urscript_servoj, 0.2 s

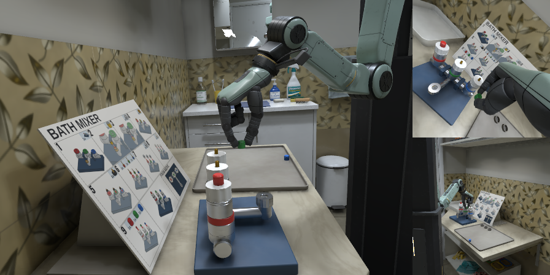R joints 22 6 113 -13 -85 18, 553 -216 173, -1 -1 -100, 74 -67 0, 4, tips 20 40 148, 22 72 150, 8 54 76, -13 52 67. Torso joints 753. Base. Camera 1104 140 337, -75 -62 -23, -63 78 -7
servoj([0.3765, 0.1110, 1.9747, -0.2208, -1.4763, 0.3080])
rq_move(247)
set_thumb([0.020, 0.040, 0.148])
set_index([0.022, 0.072, 0.150])
set_middle([0.008, 0.054, 0.076])
set_ring([-0.013, 0.052, 0.067])
set_torso([0.753])
set_base([0.000, 0.000, 0.0000])

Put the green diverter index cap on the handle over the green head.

servoj([0.3108, 0.2176, 1.8816, -0.2539, -1.4989, 0.3636])
rq_move(255)
set_thumb([0.021, 0.050, 0.145])
set_index([0.023, 0.063, 0.147])
set_middle([0.008, 0.053, 0.077])
